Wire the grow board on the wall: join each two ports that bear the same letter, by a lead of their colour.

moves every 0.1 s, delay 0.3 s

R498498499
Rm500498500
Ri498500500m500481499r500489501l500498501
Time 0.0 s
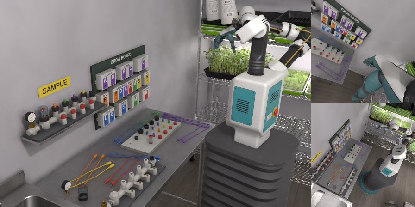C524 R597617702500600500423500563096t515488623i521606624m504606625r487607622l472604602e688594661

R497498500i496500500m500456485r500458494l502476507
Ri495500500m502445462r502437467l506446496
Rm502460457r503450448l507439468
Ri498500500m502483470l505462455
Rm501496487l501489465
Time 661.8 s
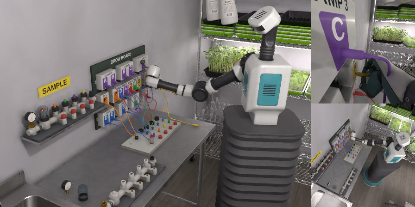C524 R492692767461581544560486579000t514535606i519556608m506545562r490544556l478542551e566677693

R498494497501507503500
R498494496501506502500
hold
R497494499
hold
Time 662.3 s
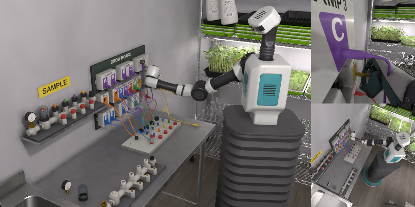C524 R492692766462580546564486576000t514535606i519556608m506545562r490544556l478542551e565676693

hold
R497494499
hold
hold
R498493499
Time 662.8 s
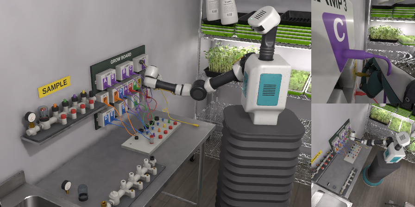C524 R492692766463580547566486574000t514535606i519556608m506545562r490544556l478542551e564675692

hold
R495493500
R492493502
R491493502
R492494501
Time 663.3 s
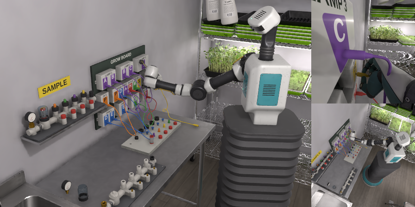C524 R492692766463580547566486574000t513535606i519556608m506545562r490544556l478542551e564675692

R493495501501498502500t509522486i505477479
R494495501502496503500
R494494501501497501500
R493494501499499498500t509523484i505478482
R492494500499503499500
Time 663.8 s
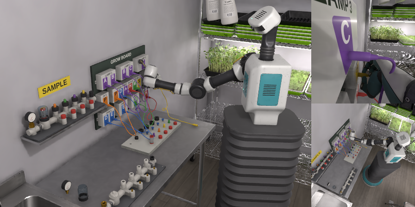C524 R490691768462579547565486575000t512536606i519556608m506545562r490544556l478542551e563673692

R492495499500505501500
R493495499502503503500
R493496500502500504500
R494496500501498502500
R494495500499497500500t510524484i506476482
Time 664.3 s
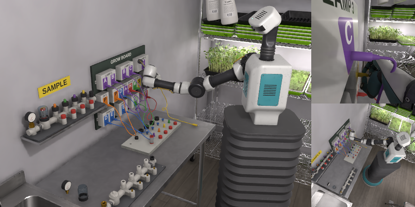C524 R490691768465580548567486572000t511536606i519556608m506545562r490544556l478542551e561671692

R496495499
R498495498500499500500
hold
hold
hold
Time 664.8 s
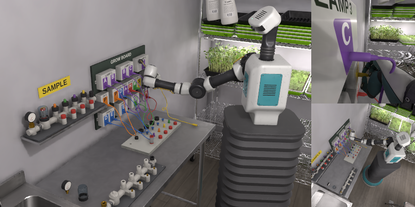C524 R490691768463580548566487574000t511536606i518556609m506545562r490544556l478542551e562672692

hold
hold
R499497498t507518489i504482488
R501498498t502505497i501494497
Rt500499500i500501500
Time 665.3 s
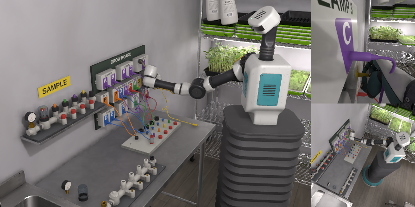C524 R490691767463580548566486574000t511536606i518556609m506545562r490544556l478542551e562673692

Rt500497500i500503500
R503496497t500494501i500506499m500500501
R507493495t503492502i499508499m500499505r500500503l500499501
R512487493t504496500m500498507r500499504l501498505
R515483492t504500500i499502500m500498508r500497507
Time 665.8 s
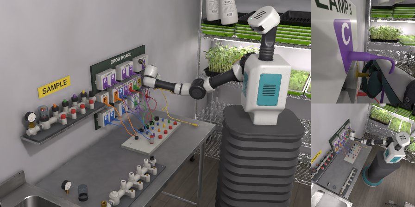C524 R490691767463579548566486574003t511534606i518559609m506545562r490544556l478542551e563673692

R517480491t503502499i500499500m500500506r500499504l501498504
R516482490m500501504l500499504
R513485492r500500502l500500504
R509489495t501500500m500500502r500500502
R505494497
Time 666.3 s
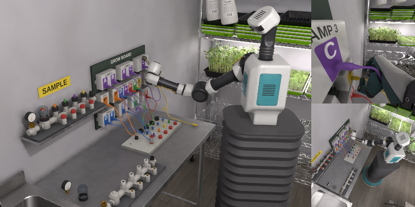C524 R497684764462579548566487574009t516529607i517565608m506543572r490542562l479539556e567678693

R502497498r500499501
Rr500499501
hold
Rr500499501
hold
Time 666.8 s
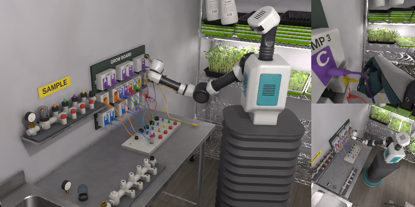C524 R499681762463579548566486574009t517530606i518565608m506543574r490541565l478539560e569680693

hold
hold
hold
hold
hold
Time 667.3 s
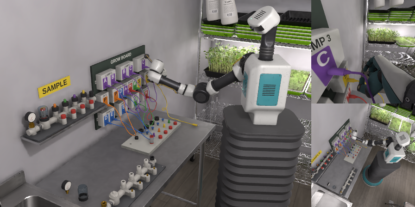C524 R499681762463579548566486574009t517530606i518565608m506543574r490540566l478539560e569680693

hold
hold
R503496501498498499500t500497500i500503500
R506494505496496499500
R509490510493493497500t500497500
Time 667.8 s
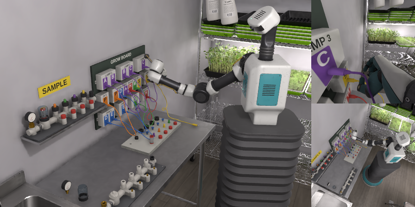C524 R499681762463579548566486574009t517530606i518565608m506543574r490540566l478539560e569680693

R512487513490488496500
R514482513488482493500
R514480510489477491500
R513480506492475490500
R512482503494474489500
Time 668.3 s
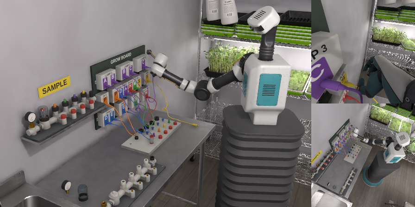C524 R503678767461586533554493584014t517526606i518568608m506543574r490540566l478539560e571678700

R512484500497473487500
R512484498499473487500
R512485497501474487500
R512485497502473488500
R512488496502473487500
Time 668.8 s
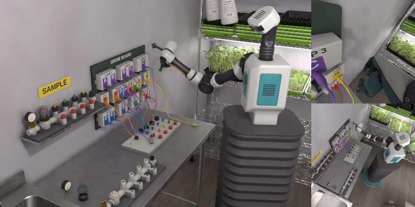C524 R509670768472596506510497599014t517526606i518568608m506543574r490540566l478539560e579673715

R511489495503473487500
R509491493502473488500
R509493492501473488500
R509496492500473488500
R508499492500473489500
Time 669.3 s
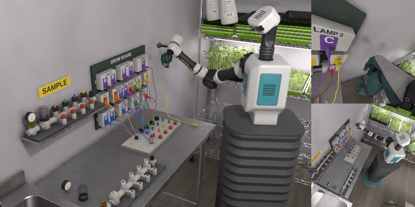C524 R516664767494600501462496592014t517526606i518568608m506543574r490540566l478539560e587669724

R506500491499473490500
R506501490498473490500
R505502489496472491500
R505504488495472492500
R505504488494472493500
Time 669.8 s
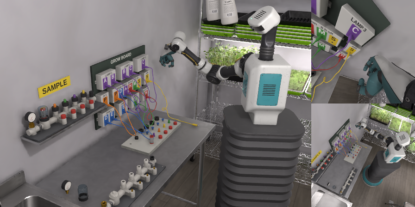C524 R520664763513599503423509563014t517526606i518568608m506543574r490540566l478539560e593664730

R505505487493472494500
R504504486491472496500
R503504485490472498500
R503504485489473500500
R504504483489473502500
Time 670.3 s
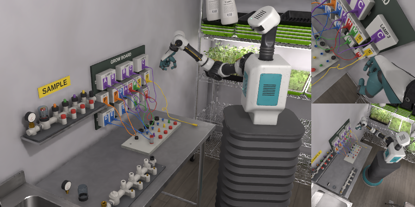C524 R523667757525597503404525516014t517526606i518568608m506543574r490540566l478539560e597660734

R505503483489473504500
R506504482488473505500
R507506481488474506500
R509511480488475506500
R514522478488476505500
